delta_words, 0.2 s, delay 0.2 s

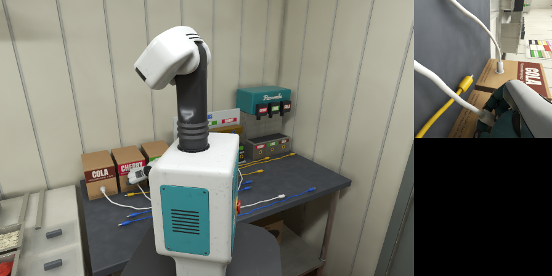R -384 707 1219, -37 64 67, -87 0 -49, 0, tips 19 40 106, 20 50 106, 6 46 61, -10 44 55, -22 42 51. Base. Camera 753, 0 35 94, 100 0 0

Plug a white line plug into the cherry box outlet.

R left 2 down 1 away 4 tipaway 0t501517490i503487490m500499502r500500500l500500500 B500500500
